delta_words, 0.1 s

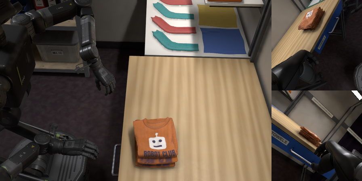R -195 1200 731, 63 77 -2, 77 -63 -1, 30, tips 15 24 125, 21 69 125, 4 69 126, -12 70 122, -28 72 109. L -171 1172 1081, -11 99 8, -82 -14 56, 29, tips 15 -25 124, 21 -69 125, 4 -69 125, -13 -70 122, -28 -72 109. Base. Camera 2009, 0 74 68, 100 0 0

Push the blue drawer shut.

R left 17 up 17 near 4 tipleft 2 close 1t500500500i500499500m500500500r500500500l500500500 L right 0 tipaway 0 open 1t500500500i500500500m500500500r500500500l500500500 B500500500
